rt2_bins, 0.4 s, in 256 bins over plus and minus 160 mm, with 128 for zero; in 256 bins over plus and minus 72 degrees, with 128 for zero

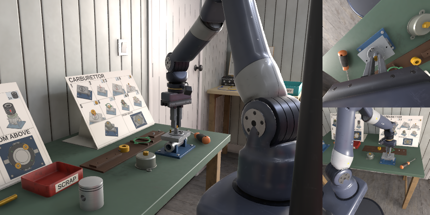R 458 -158 102, 0 0 -100, 17 99 0, 12. Base. Camera -160 664 382, 63 -75 -21, -77 -64 0

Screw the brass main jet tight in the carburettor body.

0 128 128 128 128 128 131 196 128 128 128
